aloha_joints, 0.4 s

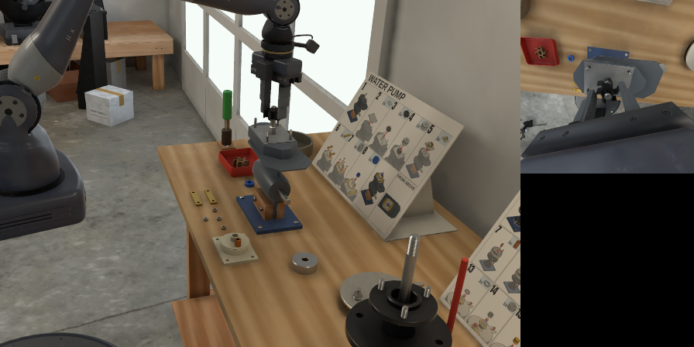R joints 18 41 63 0 77 -30, 566 -169 262, -1 0 -100, 20 -98 0, 42. Torso joints 501. Base. Camera -101 -1210 700, 47 77 -43, 86 -51 4
[0.320, 0.712, 1.091, -0.008, 1.347, -0.517, 0.39, 0.501, 0.000, 0.000, 0.000]

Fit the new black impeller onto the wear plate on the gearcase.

[0.323, 0.726, 1.115, -0.003, 1.308, -0.521, 0.35, 0.501, 0.000, 0.000, 0.000]
